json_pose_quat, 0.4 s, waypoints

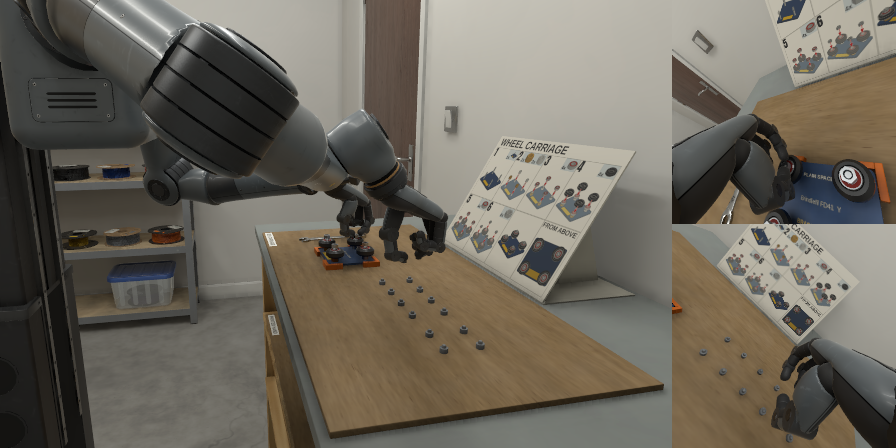R 510 -109 998, 0 0 -100, 98 19 0, 8, tips 17 29 108, 25 64 109, 6 43 75, -13 40 66. L 498 244 948, 0 0 -100, -75 -66 0, 1, tips 17 -33 107, 25 -57 109, 6 -44 72, -13 -41 64. Base. Camera 243 -835 1243, 19 95 -23, 98 -19 0
{"right": {"position": [0.510, -0.109, 0.998], "rotation": [0.001, -0.635, -0.772, 0.002], "gripper": 0.008, "thumb": [0.017, 0.029, 0.108], "index": [0.025, 0.064, 0.109], "middle": [0.006, 0.043, 0.075], "ring": [-0.013, 0.040, 0.066]}, "left": {"position": [0.498, 0.244, 0.948], "rotation": [0.001, -0.910, 0.415, 0.000], "gripper": 0.001, "thumb": [0.017, -0.033, 0.107], "index": [0.025, -0.057, 0.109], "middle": [0.006, -0.044, 0.072], "ring": [-0.013, -0.041, 0.064]}, "base": [0.000, 0.000, 0.000]}

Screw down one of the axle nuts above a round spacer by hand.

{"right": {"position": [0.510, -0.110, 0.998], "gripper": 0.009, "thumb": [0.017, 0.028, 0.108], "ring": [-0.013, 0.040, 0.067]}, "left": {"position": [0.500, 0.245, 0.948], "rotation": [-0.002, -0.837, 0.547, 0.003], "gripper": 0.000, "thumb": [0.018, -0.040, 0.105], "index": [0.024, -0.050, 0.106], "middle": [0.006, -0.044, 0.068], "ring": [-0.013, -0.041, 0.060]}}
